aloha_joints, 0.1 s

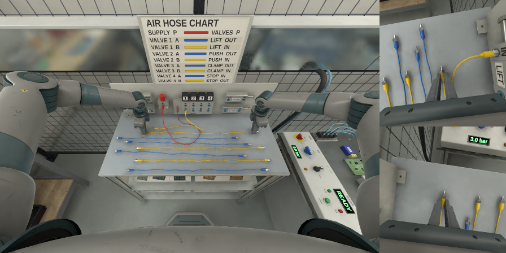R joints 78 44 -112 79 79 -64 132, 640 -399 15, 0 -14 -99, -100 0 0, 11. L joints 83 32 -122 83 83 -60 146, 637 282 14, 0 14 -99, 100 -1 0, 12. Torso joints 869. Base. Head 0 53. Camera 132 -1 736, 60 0 -80, 0 -100 0
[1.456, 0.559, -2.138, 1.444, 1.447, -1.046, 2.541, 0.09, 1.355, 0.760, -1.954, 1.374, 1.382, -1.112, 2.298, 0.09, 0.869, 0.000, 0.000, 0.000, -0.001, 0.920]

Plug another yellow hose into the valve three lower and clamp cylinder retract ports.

[1.456, 0.558, -2.138, 1.443, 1.448, -1.046, 2.541, 0.00, 1.354, 0.760, -1.953, 1.372, 1.384, -1.112, 2.296, 0.00, 0.869, 0.000, 0.000, 0.000, -0.001, 0.919]
